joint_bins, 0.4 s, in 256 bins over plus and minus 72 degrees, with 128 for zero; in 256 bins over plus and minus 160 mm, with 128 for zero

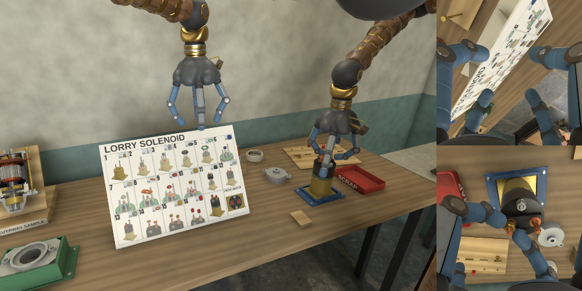R joints 25 93 -124 132 -113 63 -108, 405 -47 149, 0 0 -100, 77 64 0, 19, tips 0 -19 162, 136 0 166, 0 19 162, -135 0 166. L joints 78 98 -99 129 -90 78 -49, 505 385 319, 0 0 -100, -17 -99 0, 83, tips 0 51 179, 52 0 179, 0 -51 178, -52 0 179. Torso joints 456. Base. Camera -191 553 569, 86 -28 -43, -32 -95 -3

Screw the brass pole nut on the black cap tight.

126 131 126 128 128 124 105 13 128 132 129 132 128 124 128 125 129 124 128 125 128 128 128 128 128 128 128 109 128 128 128 128 128 128 128 128 128 128 128 128 128 128 128 128
